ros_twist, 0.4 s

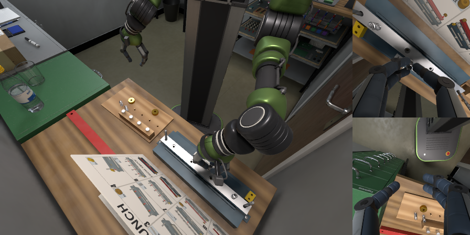R 151 -293 104, 0 0 -100, -6 100 0, 44, tips 0 -31 145, 12 30 147, -12 30 147. L 532 143 107, -1 5 -100, 19 -98 -5, 3, tips 0 11 145, 12 -10 147, -12 -9 147. Base. Camera 733 97 604, -55 -17 -82, -33 95 2

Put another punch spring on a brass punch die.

right_twist: {linear: {x: 0.001, y: 0.001, z: 0.000}, angular: {x: 0.00, y: 0.00, z: 0.00}}
right_gripper: {position: 0.045}
right_thumb: {thumb_x: 0.000, thumb_y: 0.000, thumb_z: 0.000}
right_index: {index_x: 0.000, index_y: 0.000, index_z: 0.000}
right_middle: {middle_x: 0.000, middle_y: 0.000, middle_z: 0.000}
left_twist: {linear: {x: 0.018, y: 0.013, z: -0.012}, angular: {x: 0.00, y: 0.00, z: 0.00}}
left_gripper: {position: 0.000}
left_thumb: {thumb_x: 0.000, thumb_y: 0.000, thumb_z: 0.000}
left_index: {index_x: 0.000, index_y: 0.000, index_z: 0.000}
left_middle: {middle_x: 0.000, middle_y: 0.000, middle_z: 0.000}
cmd_vel: {linear: {x: 0.000, y: 0.000}, angular: {z: 0.000}}
